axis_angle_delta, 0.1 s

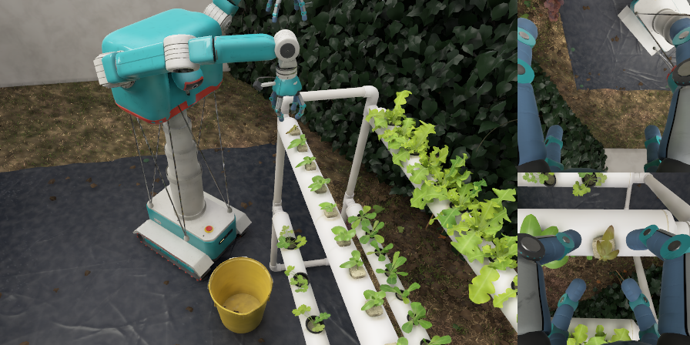R 588 -64 1103, 8 3 -100, -1 100 3, 55, tips 0 -34 123, 34 0 123, 0 34 123, -34 0 123. L 392 223 1284, 1 0 -100, 0 -100 0, 126, tips 0 73 123, 73 0 123, 0 -73 123, -73 0 123. Camera 1080 -944 1750, -42 62 -67, 82 57 1

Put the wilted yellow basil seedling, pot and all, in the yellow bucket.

right position: 1.0 0.8 -1.8; rotation: -0.27 -0.96 0.03 0.6; gripper: 4.7; thumb: 0.0 0.2 0.0; index: -0.2 0.0 0.0; middle: 0.0 -0.2 0.0; ring: 0.2 0.0 0.0
left position: 0.0 0.0 0.0
